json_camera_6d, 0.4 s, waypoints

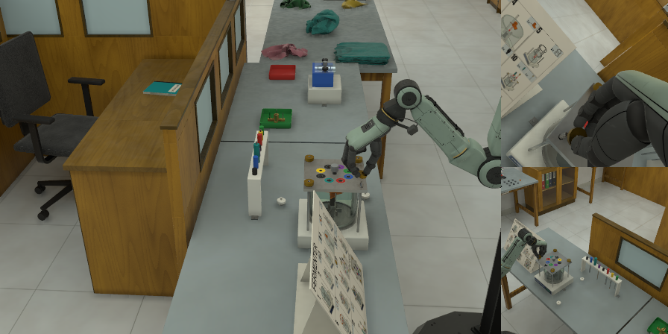R 333 8 1774, 7 81 58, -99 11 -4, 10, tips 21 44 148, 30 74 149, 8 71 149, -14 51 67. Base. Camera 1151, -3 -87 -49
{"arm": {"position": [0.333, 0.008, 1.774], "rotation": [0.097, 0.569, -0.816, -0.993, 0.109, -0.042], "gripper": 0.010, "thumb": [0.021, 0.044, 0.148], "index": [0.030, 0.074, 0.149], "middle": [0.008, 0.071, 0.149], "ring": [-0.014, 0.051, 0.067]}, "base": [0.000, 0.000, 0.000]}

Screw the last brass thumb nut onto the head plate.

{"arm": {"position": [0.330, 0.001, 1.804], "rotation": [0.097, 0.570, -0.816, -0.993, 0.109, -0.042], "gripper": 0.000, "thumb": [0.023, 0.061, 0.141], "index": [0.029, 0.066, 0.147], "middle": [0.008, 0.065, 0.147], "ring": [-0.013, 0.051, 0.067]}, "base": [0.000, 0.000, 0.000]}
